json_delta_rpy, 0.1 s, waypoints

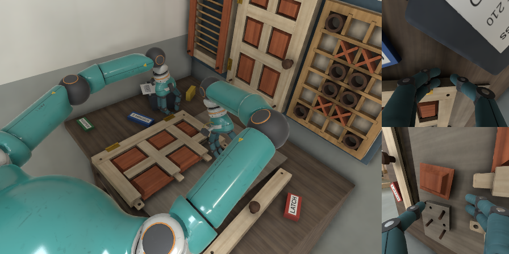R 529 -257 51, -20 -43 -88, 36 81 -47, 77, tips 0 -48 145, 12 46 147, -12 47 147. L 693 20 38, 10 -27 -96, 91 -37 19, 18, tips 0 18 146, 12 -17 147, -12 -17 146. Base. Camera -165 -346 742, 72 24 -65, 36 -93 6

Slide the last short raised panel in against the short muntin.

{"right": {"position": {"x": -0.6, "y": -0.7, "z": 0.0}, "rotation": {"roll": 0.1, "pitch": -0.1, "yaw": 0.0}, "grip": 0.63, "thumb": {"thumb_x": 0.0, "thumb_y": -0.9, "thumb_z": -0.3}, "index": {"index_x": 0.0, "index_y": 2.2, "index_z": -0.1}, "middle": {"middle_x": 0.0, "middle_y": 1.8, "middle_z": -0.1}}, "left": {"position": {"x": 0.5, "y": 0.7, "z": -0.4}, "rotation": {"roll": 0.0, "pitch": 0.0, "yaw": -0.5}, "grip": 0.15, "thumb": {"thumb_x": 0.0, "thumb_y": -0.1, "thumb_z": -0.5}, "index": {"index_x": 0.0, "index_y": -0.4, "index_z": -0.1}, "middle": {"middle_x": 0.0, "middle_y": -0.1, "middle_z": 0.0}}, "base": {"forward": -0.3, "left": -0.5, "turn_left": 0.0}}
